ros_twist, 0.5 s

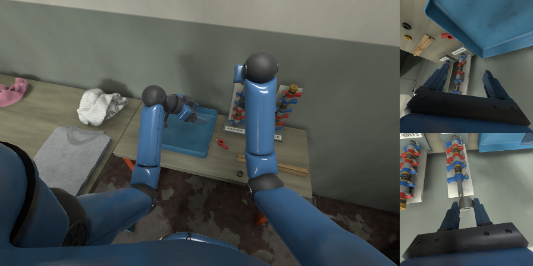R 661 -13 318, 70 9 -71, -13 99 0, 35. L 588 135 171, 44 -55 -71, 79 62 0, 81. Base. Camera 100 17 756, 56 13 -82, 23 -97 0

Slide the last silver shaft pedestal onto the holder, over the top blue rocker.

right_twist: {linear: {x: 0.053, y: -0.016, z: 0.005}, angular: {x: 0.01, y: -0.01, z: -0.22}}
right_gripper: {position: 0.027}
left_twist: {linear: {x: 0.000, y: 0.000, z: 0.000}, angular: {x: 0.00, y: 0.00, z: 0.00}}
left_gripper: {position: 0.081}
cmd_vel: {linear: {x: 0.000, y: 0.000}, angular: {z: 0.000}}
